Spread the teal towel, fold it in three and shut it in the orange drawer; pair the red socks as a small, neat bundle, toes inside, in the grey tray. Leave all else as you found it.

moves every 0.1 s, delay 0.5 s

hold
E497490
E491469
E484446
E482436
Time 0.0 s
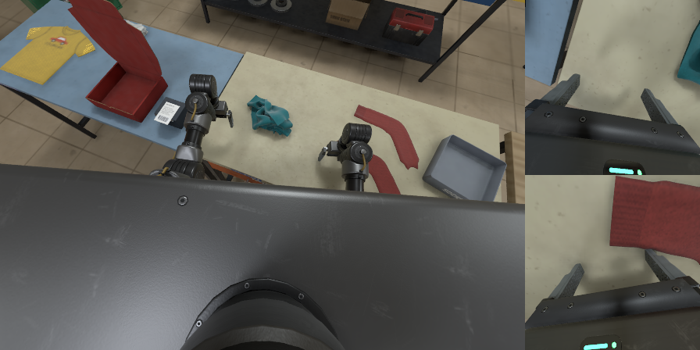C571 R577689329500600500600500493110e566638252 L448673364500600500600500493110e439628287 E505571

E485448
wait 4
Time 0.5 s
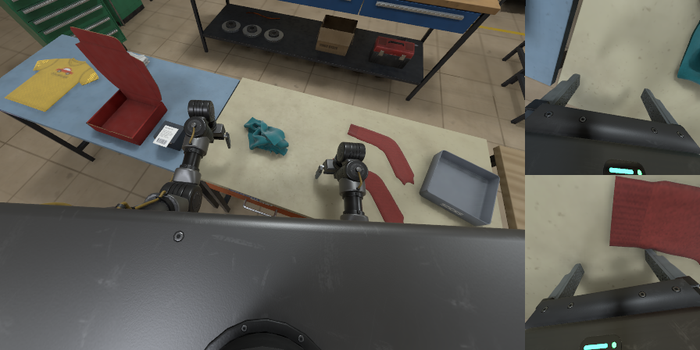C563 R574691330500600500600500497110e565641253 L443675359500600500600500497110e437631283 E502563

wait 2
R496479497511504499460 L499491488513497501460
R492457495521508498460 L497482474526494501460
R489445490526508499460 L496475462530495501460
R489445488524505499500 L496470459528497501460
R489451490520500500500 L497469459523500500467
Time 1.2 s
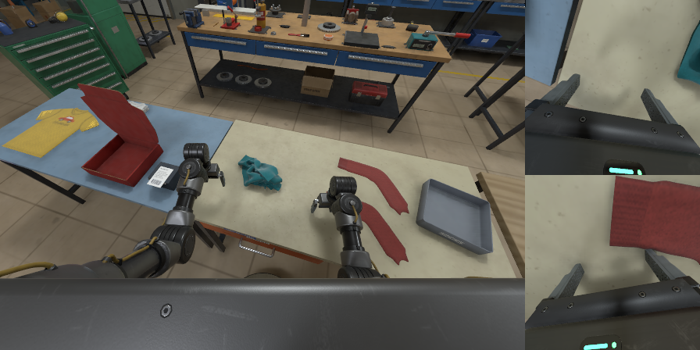C555 R569695330500600500600500501110e564644253 L437678355500600500600500501110e434634278 E500555

R488454493517496500500 L498469459519503500500
R486456493515493500460 L498468458516505501500
R487458492514492499460 L497469458514506501500
R491473493509495499467 L498479470509504500500
R496489497
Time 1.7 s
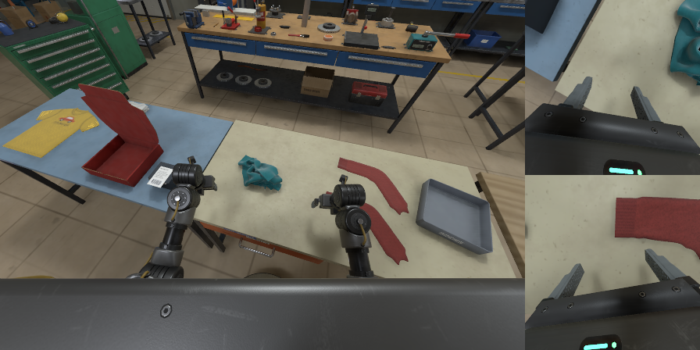C555 R566675328503595531600500491110e568646238 L436669343497593536600501508063e427644252 E500555

hold
hold
hold
hold
hold
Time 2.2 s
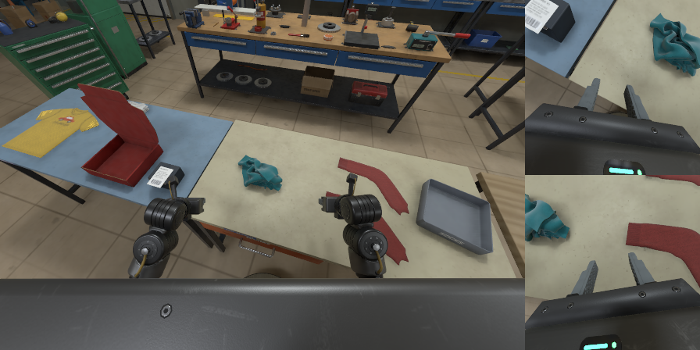C555 R560654324500584554600500501048e570646227 L435654322499580560600500501044e412643224 E500555

hold
hold
R501506501e499505499 L500505501e507507498
R500513500e499514499 L500514500e506515498
R500521499e499521498 L500522499e503521498
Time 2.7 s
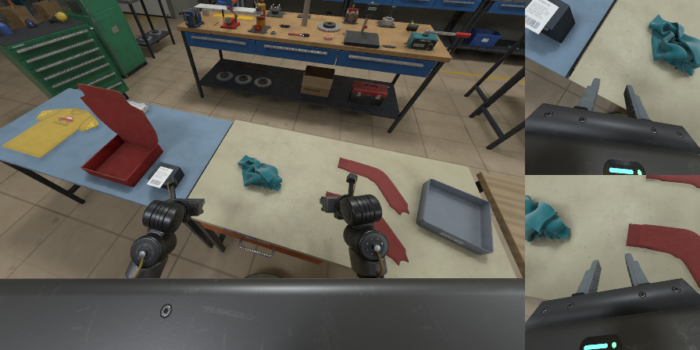C555 R560654323500584554600500501044e569646226 L435654322499580560600500501044e411643222 E500555

R500524499e500522498 L499524499e498522498
R500525500e501522498 L500524500e499522499
R500519501e500522501 L500519501e500522501
R500511500e499516502 L500512501e501517502
Re499508501 Le501508501
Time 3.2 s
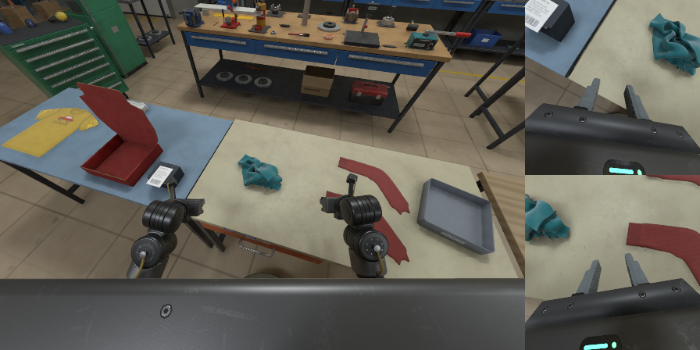C555 R560655323500584554600500501044e569646226 L435654322499580560600500501044e413643222 E500555

R500500500
hold
L500500499
hold
B500500504
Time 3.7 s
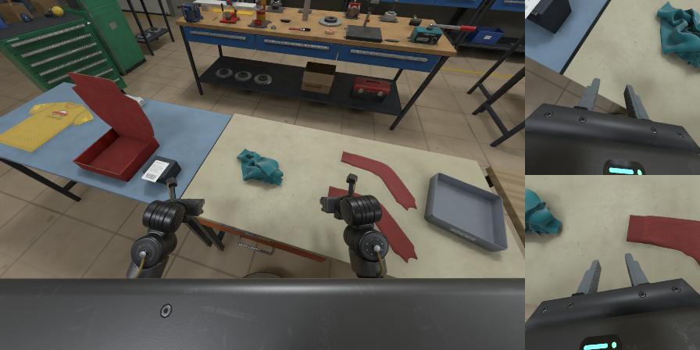C555 R560654323500584554600500501044e569646226 L435654322499580560600500501044e413643222 E500555

B499500514
B499500528
R499500500 B498500542
R498500500500499500500 B498500555
L498500500 B497500565
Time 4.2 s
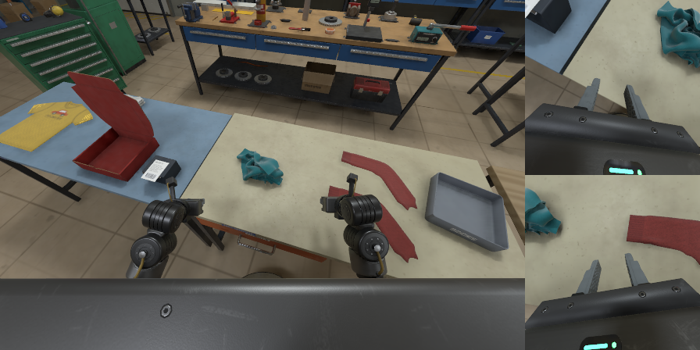C555 R560654323500584554600500501044e569646226 L435654322499580560600500501044e413643222 E500555

R499499500 B497500572
L499500499 B497500576
R500500500 L500500499 B497500577
B497500578
B497500573
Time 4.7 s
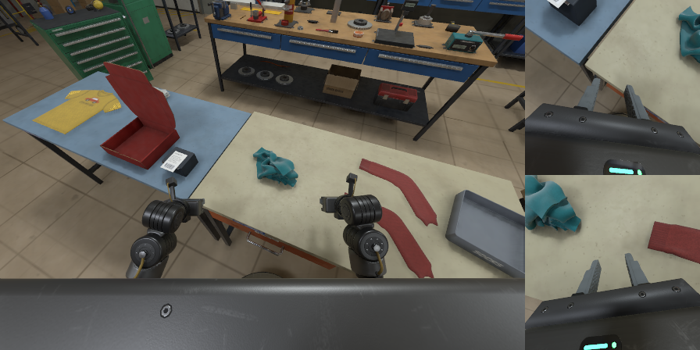C555 R560654323499584554600500502044e569646225 L435654322499580560600500501044e413643224 E500555

B497500566
B497500557
B498500544
L501500500 B499500532
R501500500 L501500501 B500500517
